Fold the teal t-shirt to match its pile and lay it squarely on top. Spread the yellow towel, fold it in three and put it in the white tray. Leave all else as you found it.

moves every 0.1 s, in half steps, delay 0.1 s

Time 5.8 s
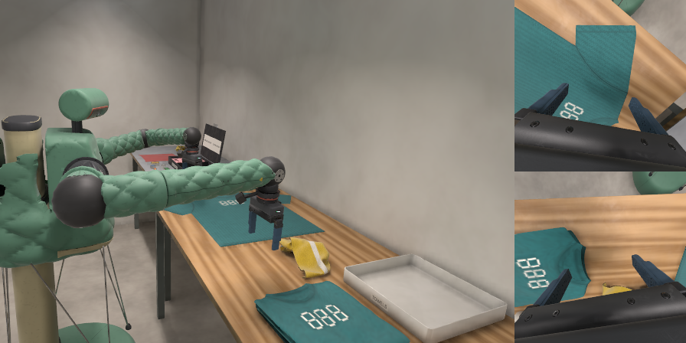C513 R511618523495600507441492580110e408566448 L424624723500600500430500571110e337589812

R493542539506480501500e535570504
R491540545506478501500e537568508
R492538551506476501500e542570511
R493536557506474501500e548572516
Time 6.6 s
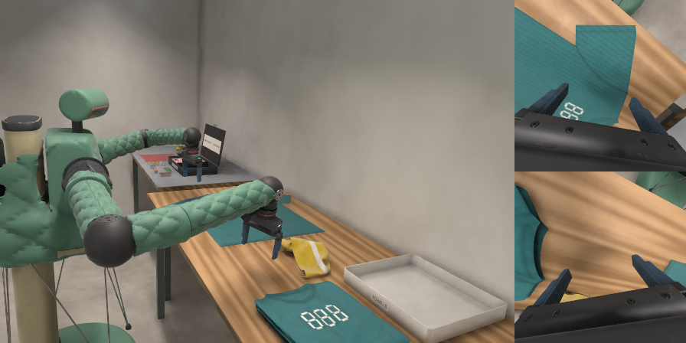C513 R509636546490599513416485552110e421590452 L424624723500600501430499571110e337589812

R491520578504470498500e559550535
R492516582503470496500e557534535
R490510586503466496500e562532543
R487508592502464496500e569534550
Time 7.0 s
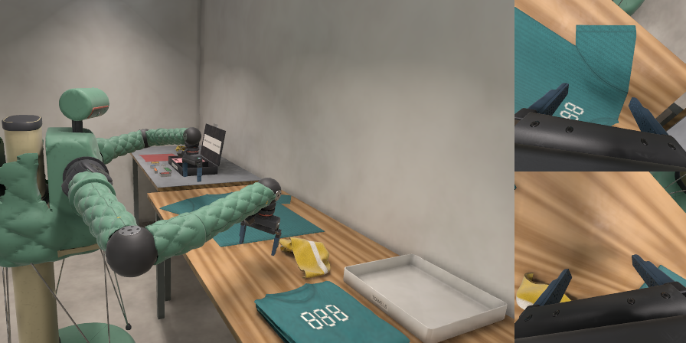C513 R507641560489598513408485536110e431599457 L424624723500600501430499571110e337589812

R486504586501466494500e562526549
R485502578501468494500e556518546
R485498574499470494500e556516550
R485494572499470494500e554508548
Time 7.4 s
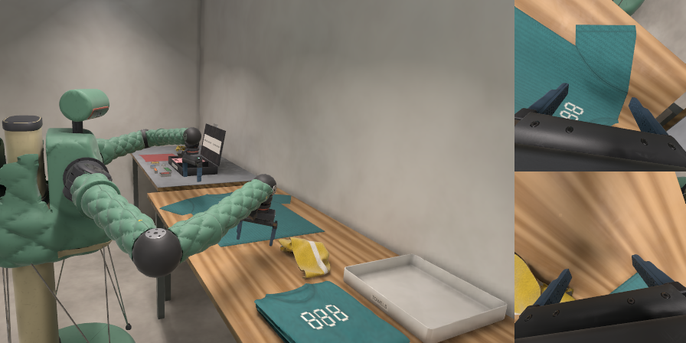C513 R505643579489599511401488510110e443603467 L424624723500600500430499571110e337589812

R484494568499472494500e550504546
R484492564497474494500e550504550
R483490560497474494500e548498551
R484490554497476492500e542494543
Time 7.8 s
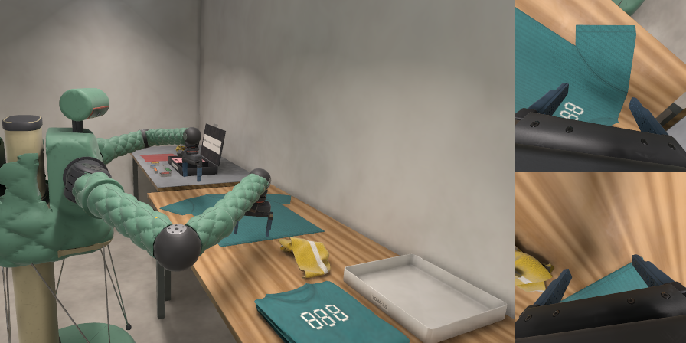C513 R502642594491599507401492488110e453604476 L424624723500600501430499571110e337589812

R484488550497478492500e540490544
R485488544497480494500e535492540
R487488540497480494500e533494540
R488490534497484494500e528490535
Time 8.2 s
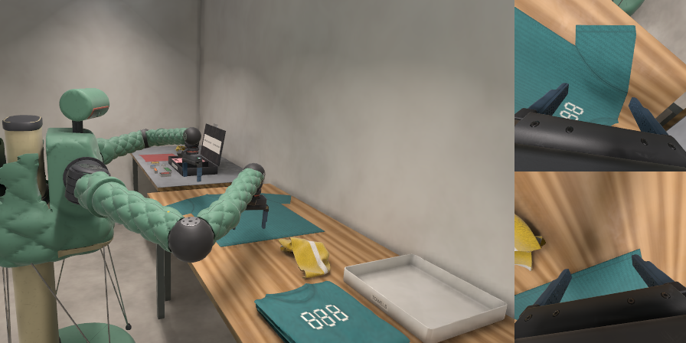C513 R499640606496600503405497470110e461601484 L424624723500600501430499571110e337589812

R489490529498486496500e526490533
R489490526498488496500e522496528
R490492519498490496500e520494528
R492494513498492498500e514494518
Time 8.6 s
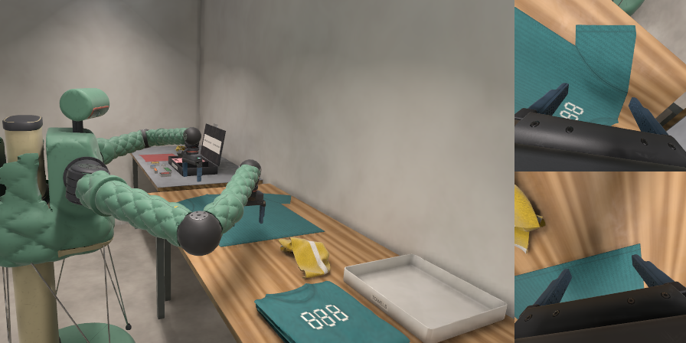C513 R497639612499600501408499460110e465599490 L424624723500600500430500571110e337589812

R495494511500494498500
R497494506500498498500
hold
hold
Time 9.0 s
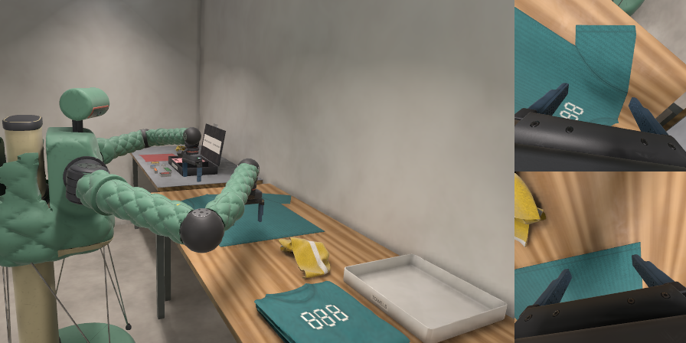C513 R496638614500600500410500457110e467598492 L424624723500600500430500571110e337589812

hold
hold
R496494500
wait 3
R498498502 L498502504500506500500
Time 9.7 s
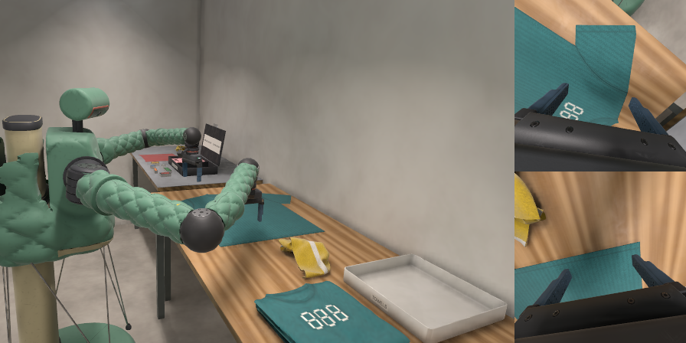C513 R496638614500600500410500457110e467598492 L424624723500600500430500571110e337589812

R498500502500500500495 L499504508500512500495
R496502502 L499508512500520500500
R496504502500500500492 L498512516500526500492
R496506502 L498516520500530500500
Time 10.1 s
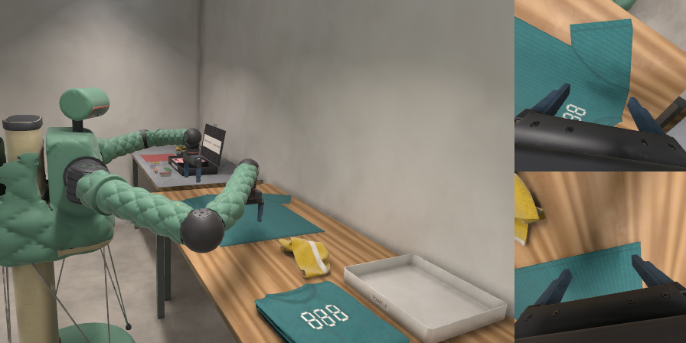C513 R496639614500600500410500457102e467598492 L424626725500600501439499579102e336590812

R496508502500500500496 L501516522500532500496
R496508502 L501516522500536500500
R496508502500500500496 L501516522500536500496
R496506502 L501516522500534500500
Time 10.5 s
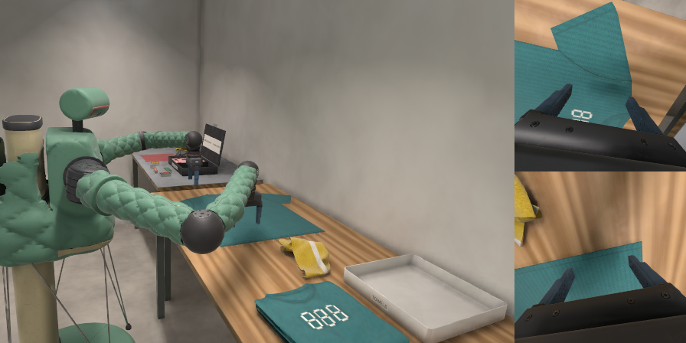C513 R496641615500600500410500457094e467599492 L424630730500600500461499592094e332592813

R498506502500500500496 L501516522500534498496
R498506502 L501516522500534498500
R496508502500500500497 L501518522500534500497
R496508502 L500518520500534500500
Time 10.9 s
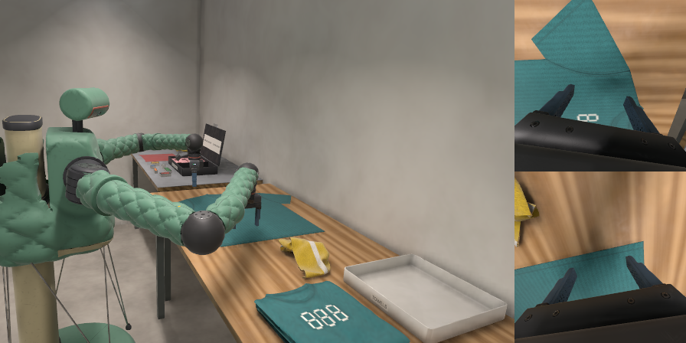C513 R495643615500600500410500457087e467600493 L425634735500600500486500599087e329595814

R498508502500500498496 L500516520500534500496
R498508502 L501516522500534500500e488504503
R496506502500500500496 L501516522500534500496
R496506502e507500511 L501516522500536500500
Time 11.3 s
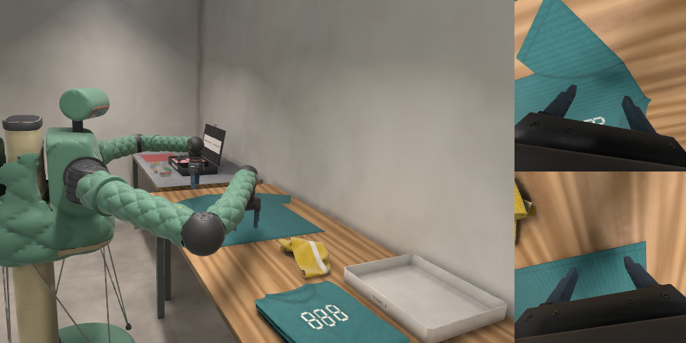C513 R495646616500600500410500457079e467601493 L425639740500600500511500599079e325597814

R496508502500500500496 L501516522500536500496
R498506502 L499516522500534498500
R498506502500500500497 L501514522502534498497
R496508502 L500516520502534500500
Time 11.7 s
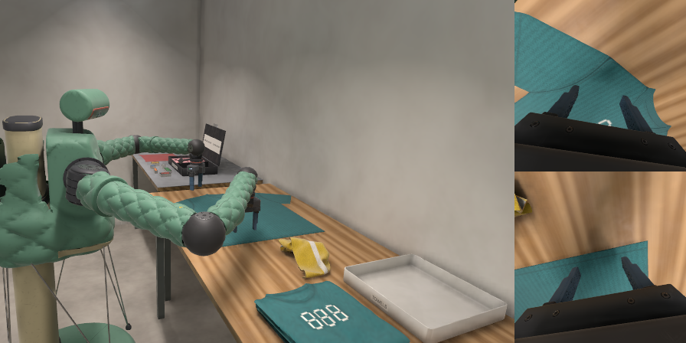C513 R495648616500600500410500457072e468601493 L426643745500600500538500593072e322598815

R496508502500500500496 L500516520500534500496
R498508502 L501516522500532500500
R498506502500500500496 L501516522500534500496e496500500
R496506502 L500516520500534500500e496502500
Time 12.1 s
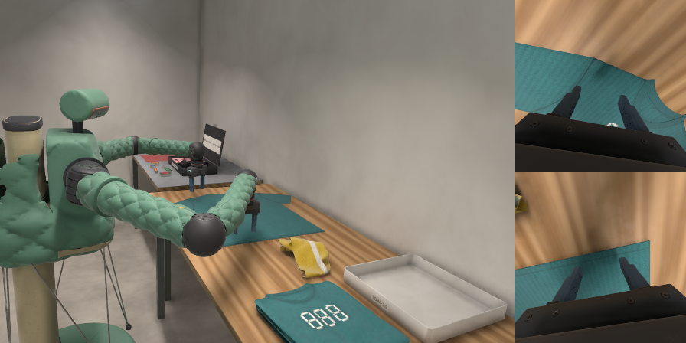C513 R495650617500600500410500457068e468602494 L426646749500600500558500582068e319600815

R496508502500500500497 L501516522500534500497
R498508502 L501518522500534500500
R498508500500500498497 L500516520500534500497
R498506500 L500514518500532498500
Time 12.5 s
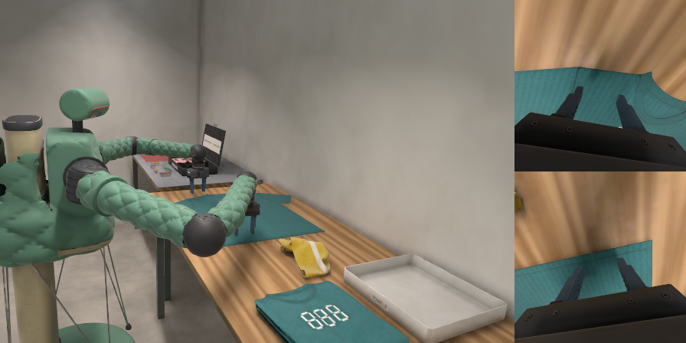C513 R495652618500600500410500457058e468602494 L427651754500600500579500561058e317601815

R496504502 L500512516500528498500
R496504502 L500510514502522500500
R498502500 L501506510502514500500
L500502504500508500500
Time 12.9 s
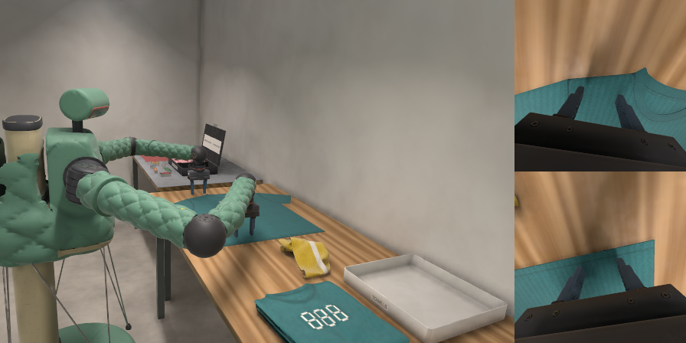C513 R494654618500600499410500457058e468603495 L427654758500600500589500545058e315602815

R498498498502500500497 L498498500500502500497
R498498500502500500497 L498496498500500500497
hold
hold
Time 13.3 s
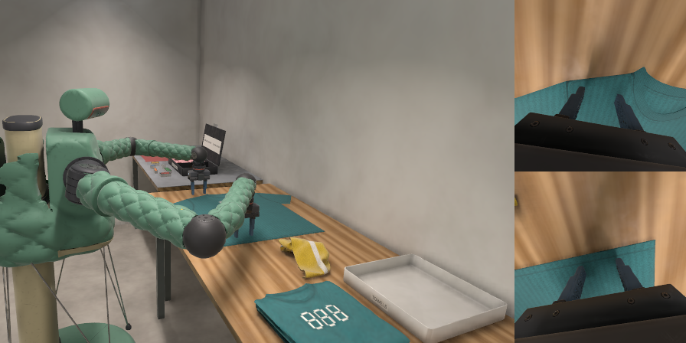C513 R494654618500600500410500457055e468603494 L427654758500600500590500543055e315602815

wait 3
L498496498
L498494498
hold
hold
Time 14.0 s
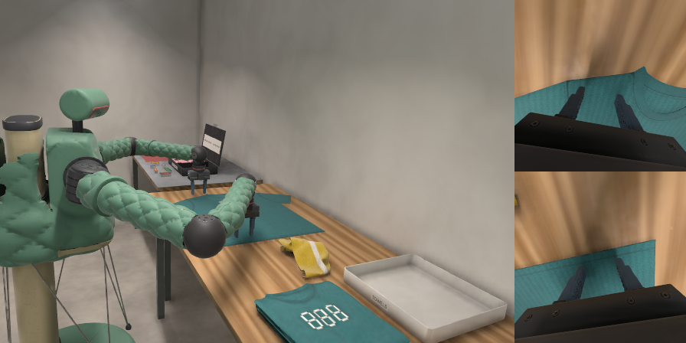C513 R494654618500600500410500457055e468603494 L427654758500600500590500543055e315602815

L498498500
hold
R500502498 L498504500
R502508498 L500510500
R502512500 L502512500
R500512500498500500500 L502512500
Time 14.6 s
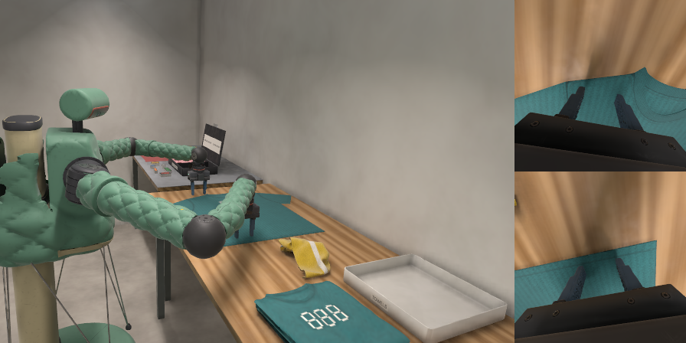C513 R494655618500600500410500457055e468604494 L427655758500600500590500543055e315602815

R500510500 L500510502
R500510500 L500510502
hold
L498500498
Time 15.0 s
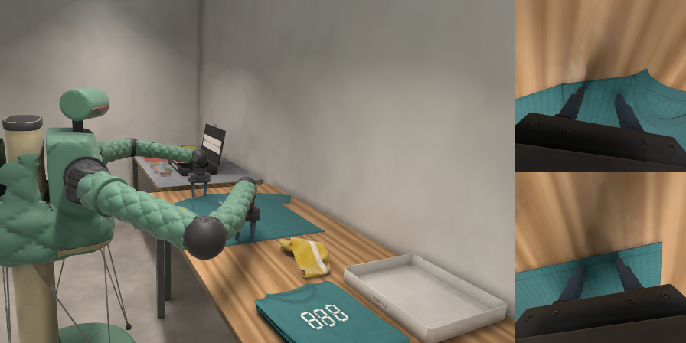C513 R495658618500600499410500457055e468605495 L428658758500600500590500543055e315604815

hold
hold
R500498498
R500500498 L500500498
R498502498 L500502498
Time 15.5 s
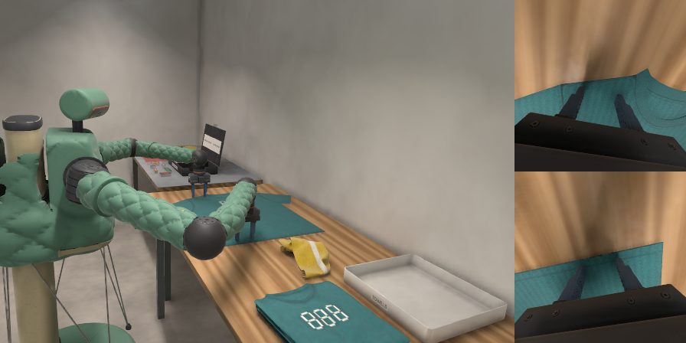C513 R495658618500600499410500457055e468605495 L428659758500600500590500543055e315604815

R498504500 L498504500
R498502500 L498504500
R498502500 L498502498
R498502498 L498502498
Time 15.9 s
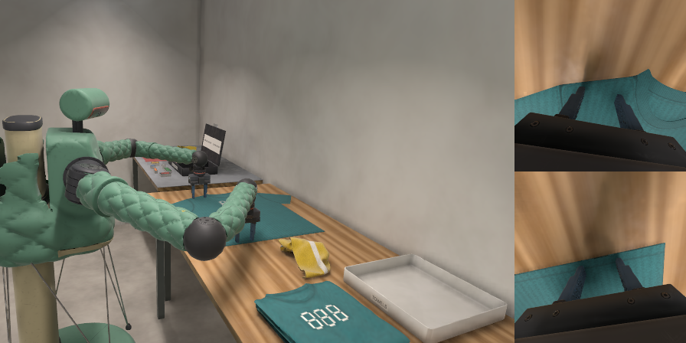C513 R495660618500600499410500457055e468605495 L428660758500600500590500543055e315604815

R498504498 L498504500
hold
hold
R500504500500500502494 L498504498500500500494
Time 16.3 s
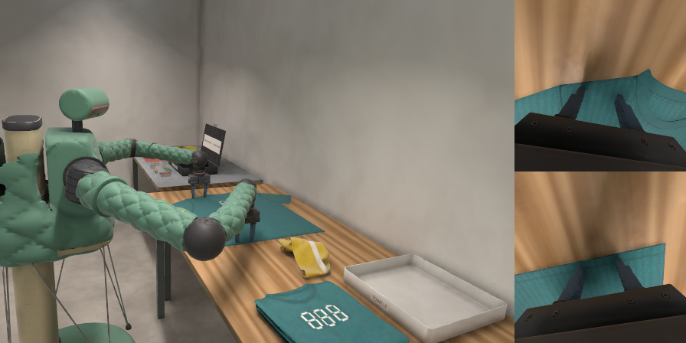C513 R495660618500600500410500457055e468605495 L428660758500600500590500543055e315604815

hold
R498502498 L498502500
hold
R498502498500500500494 L498504500500500500494
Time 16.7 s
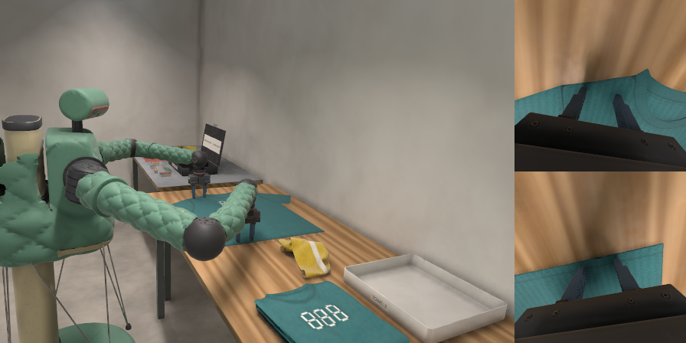C513 R495660618500600500410500457049e468605495 L428660758500600500590500543049e315604815

L498502500
L498502498500500500497
L498502498500500500490
R498504498500500500494 L498502498500500500496
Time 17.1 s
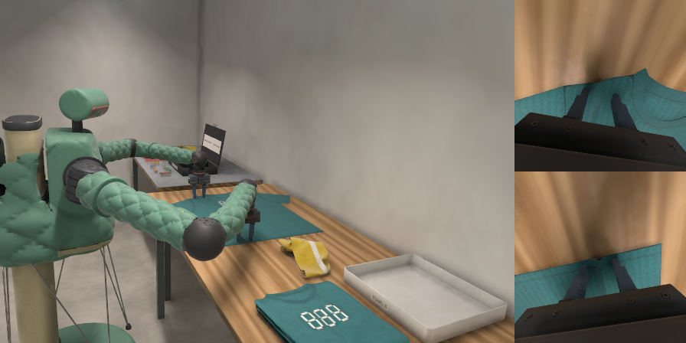C513 R495660618500600500410500457044e468605495 L428660758501600500590500543034e315604815

hold
R498502498500500500497
hold
R498502500500500500496 L498502500500500500494
